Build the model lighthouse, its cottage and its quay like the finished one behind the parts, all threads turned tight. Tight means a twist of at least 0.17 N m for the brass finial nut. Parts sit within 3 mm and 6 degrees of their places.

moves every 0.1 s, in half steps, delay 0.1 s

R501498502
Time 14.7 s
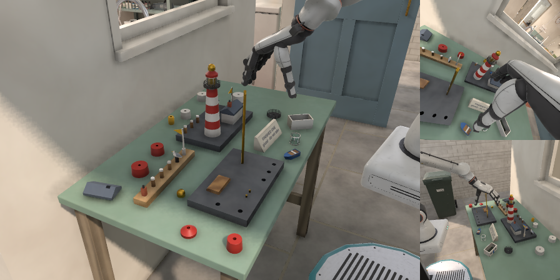C531 R543601505500600500425500566136t521485675i530648677m506649678r482650673l460647646e665502458

R501488502
R503472500
R502454499
R500442500
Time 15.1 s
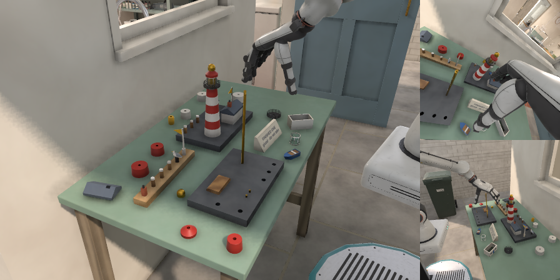C531 R543597505500600500425500566136t521485675i530648677m506649678r482650673l460647646e666502457

R501446502
R501456502
R501474502
hold
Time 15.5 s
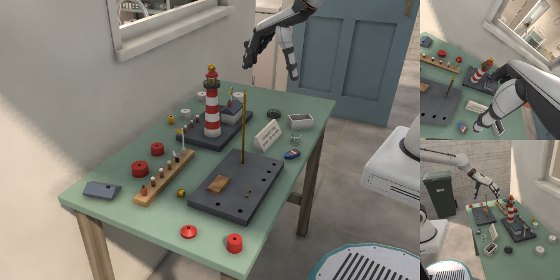C531 R543586505499600500425499566136t521484675i530648677m506649678r482650673l460647646e669502457

R501498502
hold
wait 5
R503498500 B501501500
B505510500
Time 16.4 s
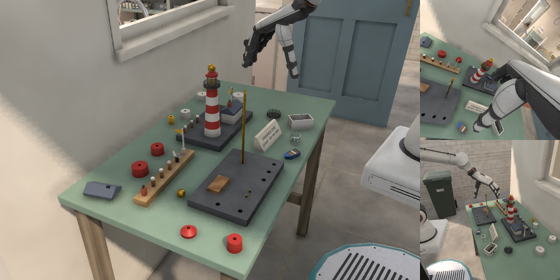C531 R543586505500600500425500566136t521484675i530648677m506649678r482650673l460647646e669502456

B511524500
B518537500
B522544500
B523544500
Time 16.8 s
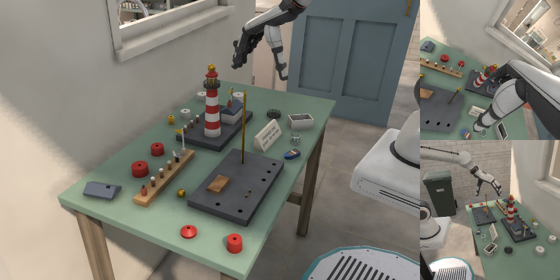C531 R532585500499600500425499566136t521484675i530648677m506649678r482650673l460647646e660503452

B519538500
B512525500
hold
hold
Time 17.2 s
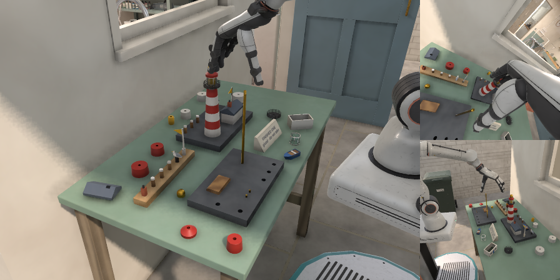C531 R516586493500600500425500566136t521484675i530648677m506649678r482650673l460647646e643502446

hold
hold
hold
hold
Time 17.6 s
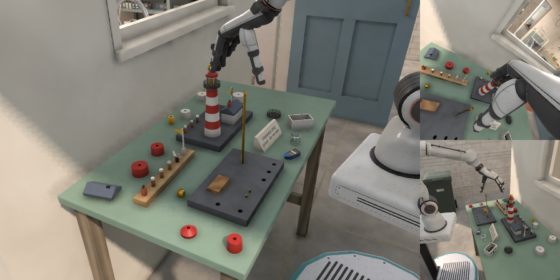C531 R518586494500600500425500566136t521484675i530648677m506649678r482650673l460647646e643503446

hold
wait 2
Re502508499
R501498502e503516500
Re504524499
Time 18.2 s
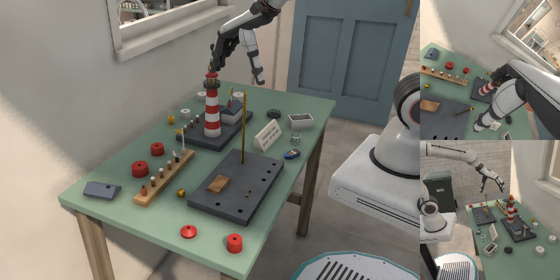C531 R518586494500600500425500566136t521484675i530648677m506649678r482650673l460647646e643503446

Re504528499
Re504534499
Re504538499
Re504540499
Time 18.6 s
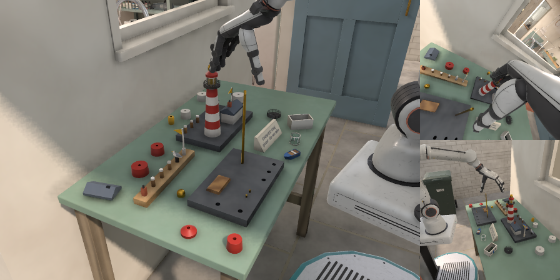C531 R518586494499600500425500566136t521484675i530648677m506649678r482650673l460647646e644509445

R500496500e503540500
Re500542500
Re500540500
Re500538500
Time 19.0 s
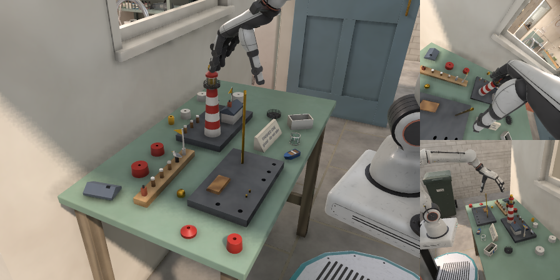C531 R518585494499600500425500566136t521484675i530648677m506649678r482650673l460647646e645518445

R501500502e498534501
Re498528501
Re498522501
R501500502
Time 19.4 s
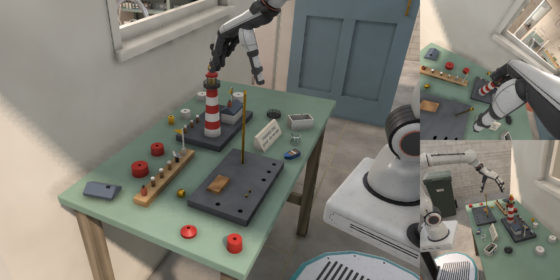C531 R518585494499600500425500566136t521484675i530648677m506649678r482650673l460647646e645525445

Re498510501
hold
hold
hold
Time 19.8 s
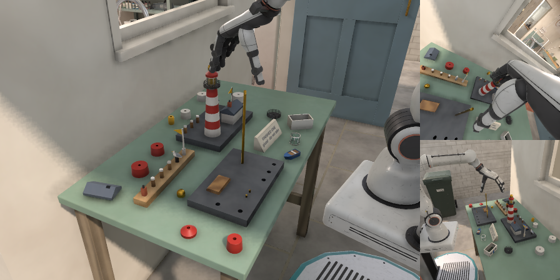C531 R518585494500600500425500566136t521484675i530648677m506649678r482650673l460647646e644528445

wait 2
Ri499500500m500495500
Ri496500500m500466495r500478502l501493503
Ri494500500m501428470r500439488l503462509
Ri493500499m502428443r503413448l509419487
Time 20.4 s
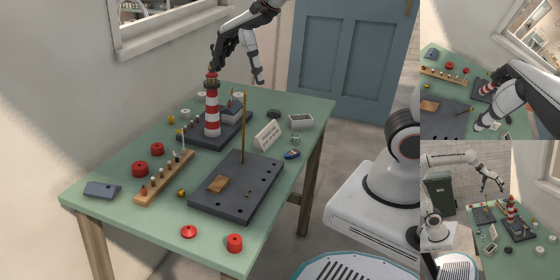C531 R518586494500600500425500566136t521485675i528648677m506638677r482645674l460645647e644528445

Rm503455440r504435425l509418448
Rm502484464r503472443l505453435
Rm501496488r501497476l501490458
Rm500498493r500500496l501503483
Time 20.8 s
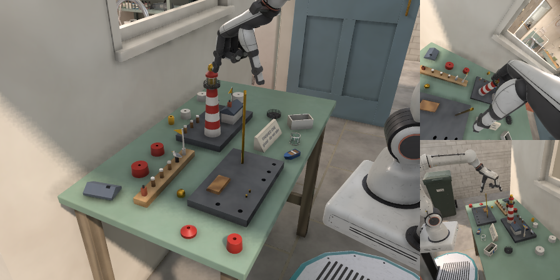C531 R518585494500600500425500566098t521484675i522643678m508564613r486556603l469553603e644528445

Rt500501500i499500500m500499494r500501494l501502493
R509506516499504498500t500507501i500494500
R519514539500510497500t500512501i500490500
R526522563499516496500t500515501i500489500
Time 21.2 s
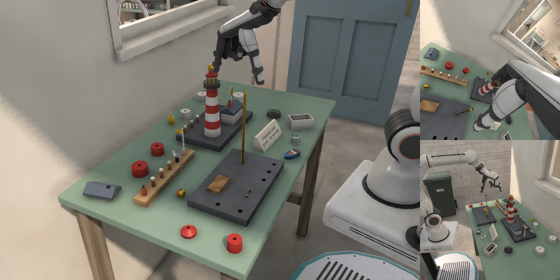C531 R518586495500600500426500567093t522487676i521641678m509562606r486557595l470556585e644528445

R532526579498520494500t500513500i500490499
R534532587496522493500t500513500i500489500
R537534593498524491500t499513500i500489500
R536534596498524491500t500513500i500487500
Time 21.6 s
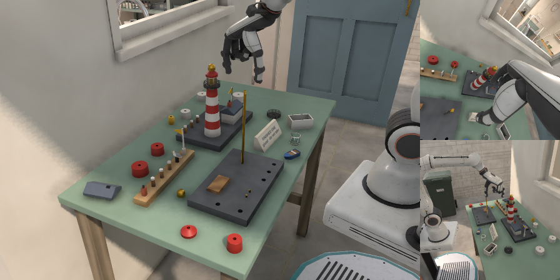C531 R525592511504600497436505576068t522505676i521626678m509562606r486557594l470556584e640527445

R535534597498522491500t500511500i500495500
R532536597499522493500t500503500i500495500
R529534597499522493500t500503500
R528536598498520494500t500501500i500497500
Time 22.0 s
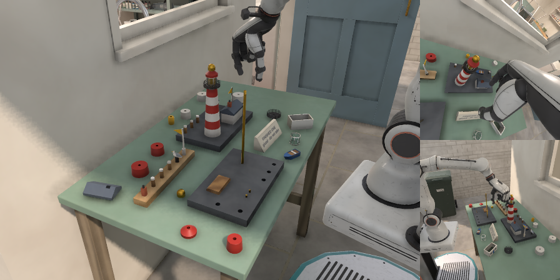C531 R532599531508599492450511586049t522518677i521616678m509562606r486557594l470556584e630526449

R523534599496518495500t500499500i500499500
R523536602493514498500t500501500i500498500
R519536600490508504500t500507500i500493500m500500497r500501497l500500498
R516536603488500513500t500502500i499500500m500501500r500500499l501500500
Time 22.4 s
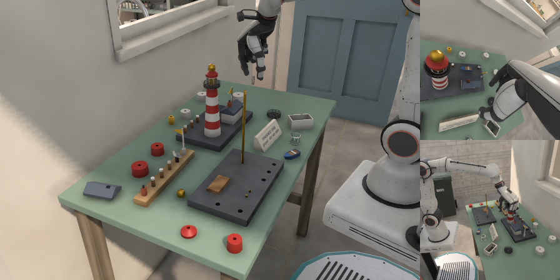C531 R537607552510598485462518591048t522518677i521613678m509562606r486557594l470556584e620528460

R513534606487494519500i500502500m500500501l500500501
R508534603489490523500r500500501
R501534601493490528500
R495536600498488528500
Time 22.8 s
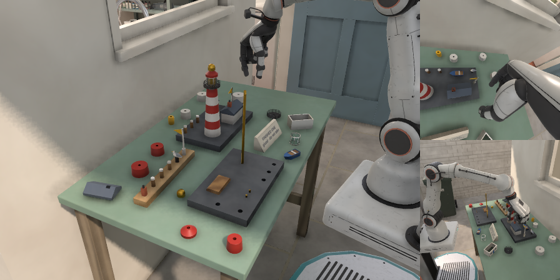C531 R539615574500597474457523587045t522520677i521612678m509562606r486557593l469556585e612532477

R491538599502488530500
R487542594505488533500
R487546591508488533500
R487556586509492529500
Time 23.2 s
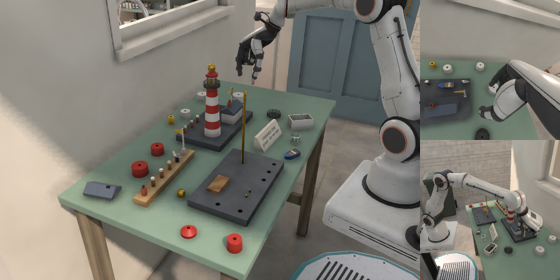C531 R536623595483594472444514582046t522520677i521613678m509562606r486557594l469556585e610541495

R486566578510494526500
R489572563506496519500
R493576546502500511500
R494566524
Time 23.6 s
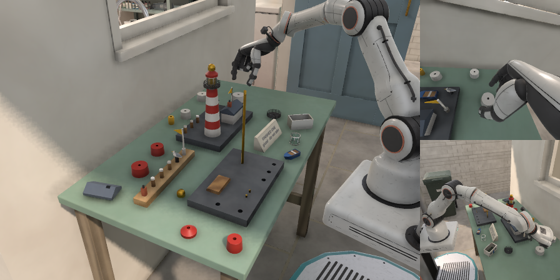C531 R533637613469591474438501578046t522520677i521613678m509562606r486557594l469556585e609554511

R495550507500502503500
R496528501
hold
hold
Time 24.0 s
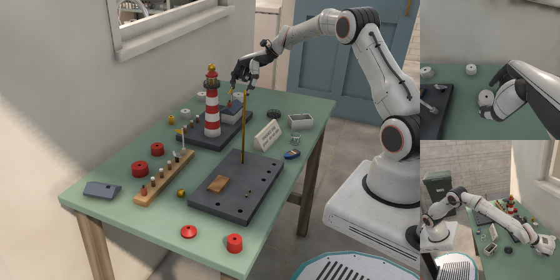C531 R532649616466590473438500579046t522520677i521613678m509562606r486557594l469556585e608561517

hold
hold
hold
R500498497
R500498494
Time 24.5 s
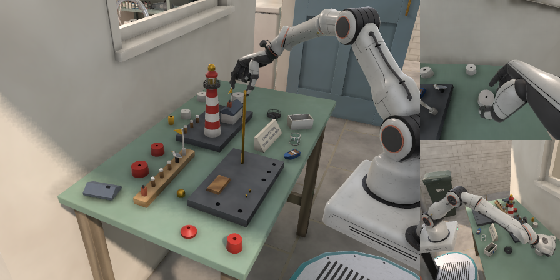C531 R532649616466590474438500579046t522520677i521613678m509562606r486557594l469556585e608561517

hold
hold
hold
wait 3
R497508500500498500500
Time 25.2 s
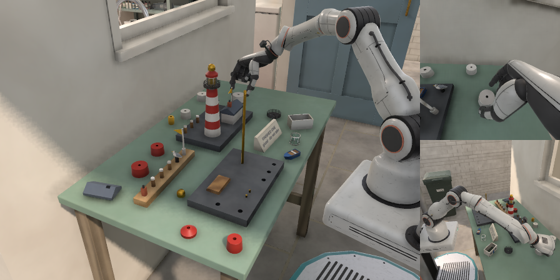C531 R532649616466590474438500579046t522520677i521613678m509562606r486557594l469556585e608560516

R494520502
R496530501
R500528500
R502520499
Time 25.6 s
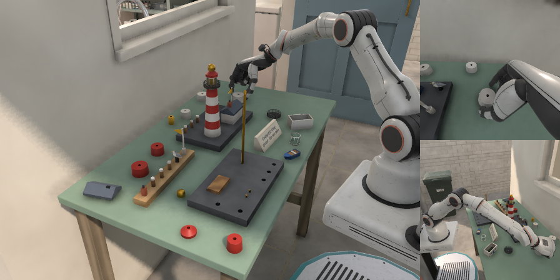C531 R531654617467590473438500578046t522520677i521613678m509562606r486557594l469556585e607563518

R500512497
hold
hold
R502498499
R502498499
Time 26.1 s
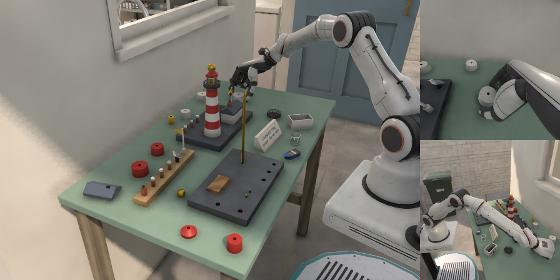C531 R531656617466590473438500578046t522520677i521613678m509562606r486557594l469556585e607564519

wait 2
Rt500507500i500494500
Rt500513500i500489500
Ri500488500
Rt500504499i500496499m500500499l501500499
Rt500507498i501493498m500500496r500501496l501500497
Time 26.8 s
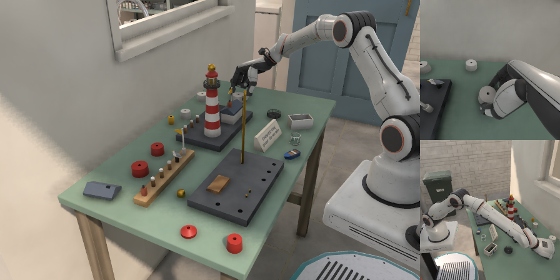C531 R531656617466590473438500578032t522530677i521604678m509562606r486557594l469556585e607564519

Rt501513497i502487497m500499495r500500496l501501496
Rt501514498i501487498m500500495r500500496
Ri501487498m500500495r500500496l501501496
Rt501514498i501487498m500500496r500500496
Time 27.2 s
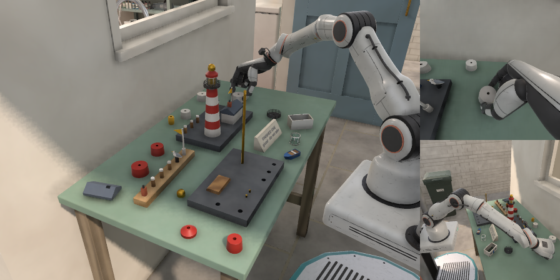C531 R531656617466590473438500578030t521531676i522603677m509561601r486557590l470557581e607564519

Rm500500496r500501496l500501497
Ri501486498m500500496r500501496l500501497
R500486497m500500496r500501496l500501497
R500464497m500500496r499501496l500501497
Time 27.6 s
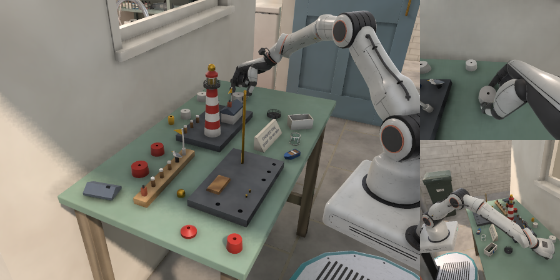C531 R531656617466590473438500578030t521532676i522603678m509562595r486558585l470558577e607564519

R502436490500496500500m500501496r499501497l500501497
R506416479500492500500
R509408462500488500500m500502498r500502498l500500498
R512410444500480500500
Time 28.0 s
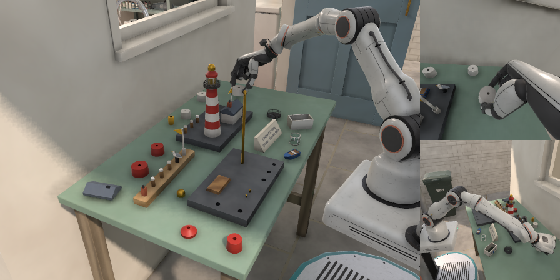C531 R531645615467590473436500577030t521531676i521603678m509562590r486559581l469559573e608559515

R514420429500474500500
R518428420499470498500
R520436413497468500500
R520440408497466500500
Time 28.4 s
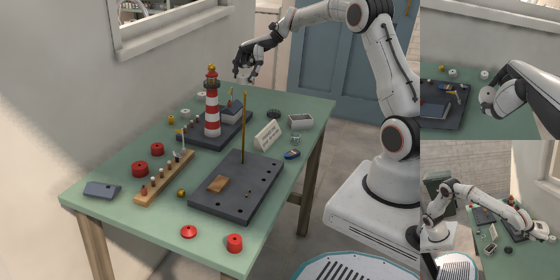C531 R535627600472591469424499565031t521531676i521603678m509564589r486560580l469559572e611549506

R522444406497466500500
R520448405496466498500
R518450402496466498500
R513450400496466498500
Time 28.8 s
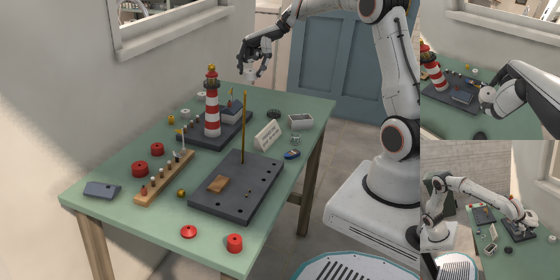C531 R539616580480591463411499545031t521531676i521603678m509564589r486560580l469559572e615541496

R509448401496466498500
R503448401496466498500
R501450401497466500500
R495450400497466500500
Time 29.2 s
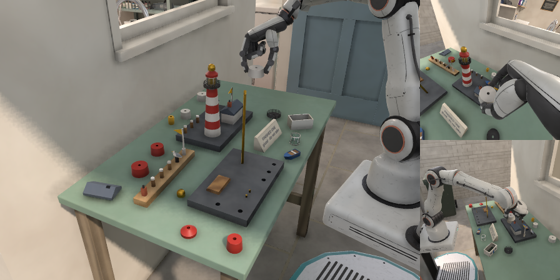C531 R542605559490591460403500523031t521531676i521603678m509564589r486560580l469559572e616535486

R491448399496466498500
R485448401496466498500
R481450402496466498500
R477450401496466498500
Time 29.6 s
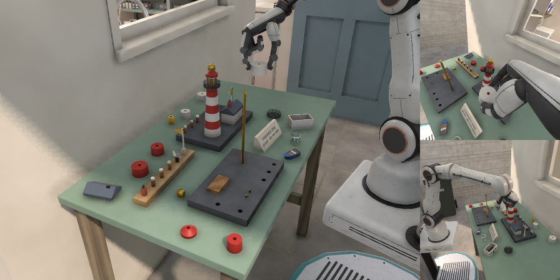C531 R540594538500591459400500499031t521531676i521603678m509564589r486560580l469559572e617531477

R474450403497468500500
R469450405497468500500
R466452404497468500500
R462456403497466500500
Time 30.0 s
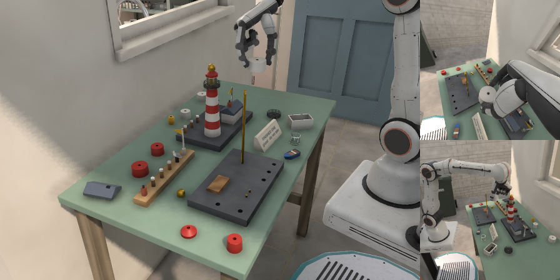C531 R535584517511591460403501475031t521531676i521603678m509564589r486560580l469559572e616530470

R462464403496470498500
R461472398494474500500
R465492403496480501500
R471520416498486501500
